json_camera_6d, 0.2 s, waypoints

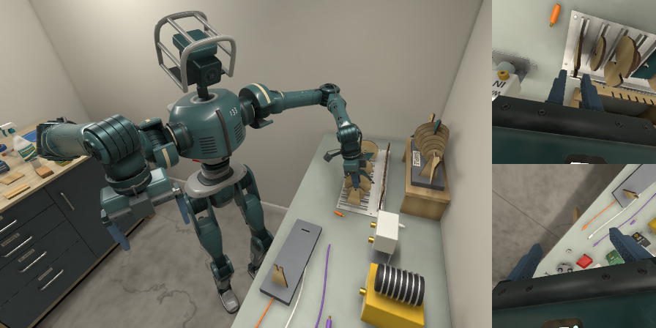R -179 131 509, 12 81 58, 89 -35 31, 110. L 426 71 982, 34 83 44, 45 -56 70, 24. Base. Camera 811, -12 -81 -58
{"right": {"position": [-0.179, 0.131, 0.509], "rotation": [-0.448, -0.474, 0.758, 0.886, -0.348, 0.306], "gripper": 0.110}, "left": {"position": [0.426, 0.071, 0.982], "rotation": [-0.826, 0.045, 0.561, 0.446, -0.555, 0.702], "gripper": 0.024}, "base": [0.000, 0.000, 0.000]}

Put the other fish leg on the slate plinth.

{"right": {"position": [-0.178, 0.131, 0.509], "rotation": [-0.448, -0.475, 0.758, 0.886, -0.348, 0.306], "gripper": 0.110}, "left": {"position": [0.428, 0.087, 0.995], "rotation": [-0.824, 0.039, 0.565, 0.449, -0.562, 0.694], "gripper": 0.024}, "base": [0.000, 0.000, 0.000]}
